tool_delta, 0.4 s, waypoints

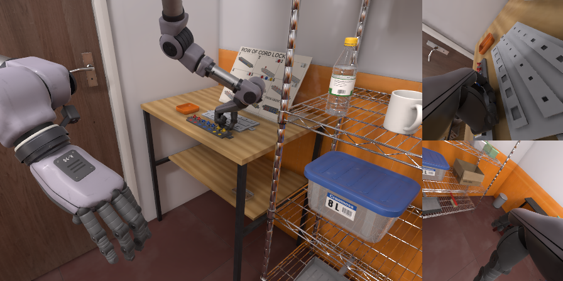R -159 303 308, 0 100 0, 94 0 -35, 96, tips 15 -12 123, 26 105 124, 5 106 125, -16 106 122, -40 102 103. L 46 472 1020, -19 97 -17, 78 5 -63, 0, tips 15 -38 108, 21 -54 109, 5 -43 68, -11 -40 61, -27 -38 55. Base. Camera 1273, 0 45 89, 100 1 0

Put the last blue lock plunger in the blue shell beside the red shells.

R500500500t500500500i500500500r500500500 L495502487498497503500t501498499i500502499m500500499r500499499l500499499
